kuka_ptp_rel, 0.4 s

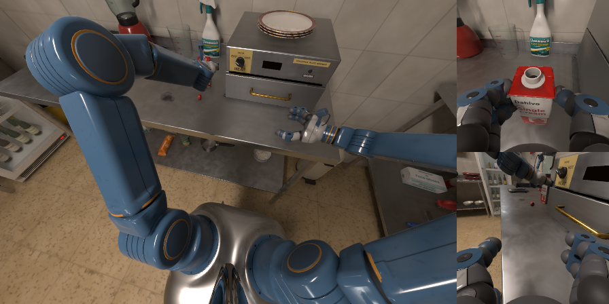R joints 39 25 26 122 69 53 -53, 457 -98 88, 33 92 -21, 94 -34 0, 85, tips 0 -55 116, 15 53 117, -15 53 117. L joints 3 27 3 103 46 -35 35, 663 285 127, 88 31 -36, 33 -95 -2, 47, tips 0 36 116, 16 -35 117, -15 -32 117. Torso joints 75. Camera 47 17 494, 51 13 -85, 25 -97 0

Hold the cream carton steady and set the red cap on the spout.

R: GRIP(85.9)
L: PTP_REL {A1 -1.35, A2 -0.60, A3 0.35, A4 1.53, A5 1.34, A6 -1.64, A7 -0.42}
L: GRIP(32.2)
